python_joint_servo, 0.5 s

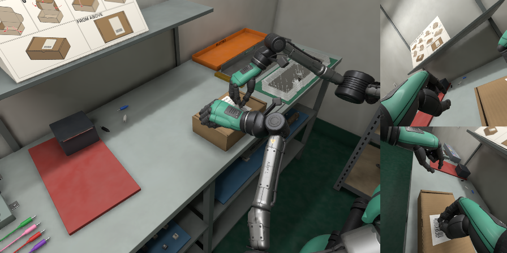R joints 79 24 -41 83 72 -86 -8, 608 -44 911, -11 8 -99, 59 81 0, 0, tips 14 43 123, 22 52 126, 4 50 125, -13 51 121, -27 53 109. L joints 58 37 -44 126 -7 -86 63, 610 143 952, 63 7 -77, -75 -20 -63, 6, tips 15 -31 124, 16 -62 125, 6 -44 74, -10 -40 66, -22 -39 59. Torso joints 144. Base. Camera 234 606 1470, 52 -53 -67, -74 -67 -3
right.servo_j([1.381, 0.414, -0.723, 1.453, 1.256, -1.493, -0.139])
right.gripper.move(0.000)
right.move_thumb(0.014, 0.043, 0.123)
right.move_index(0.022, 0.052, 0.126)
right.move_middle(0.004, 0.050, 0.125)
right.move_ring(-0.013, 0.051, 0.121)
right.move_little(-0.027, 0.053, 0.109)
left.servo_j([1.018, 0.648, -0.775, 2.194, -0.123, -1.506, 1.102])
left.gripper.move(0.006)
left.move_thumb(0.015, -0.031, 0.124)
left.move_index(0.016, -0.062, 0.125)
left.move_middle(0.006, -0.044, 0.074)
left.move_ring(-0.010, -0.040, 0.066)
left.move_little(-0.022, -0.039, 0.059)
torso.move(0.144)
base.move(0.000, 0.000, 0.000)

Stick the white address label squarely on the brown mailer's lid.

right.servo_j([1.413, 0.426, -0.732, 1.443, 1.286, -1.503, -0.136])
right.move_thumb(0.015, 0.039, 0.123)
right.move_index(0.022, 0.055, 0.126)
right.move_middle(0.004, 0.053, 0.126)
right.move_ring(-0.013, 0.055, 0.122)
right.move_little(-0.028, 0.057, 0.110)
left.servo_j([1.013, 0.662, -0.762, 2.199, -0.110, -1.499, 1.099])
left.gripper.move(0.015)
left.move_thumb(0.014, -0.024, 0.124)
left.move_index(0.015, -0.069, 0.125)
left.move_ring(-0.010, -0.040, 0.065)
left.move_little(-0.021, -0.040, 0.059)
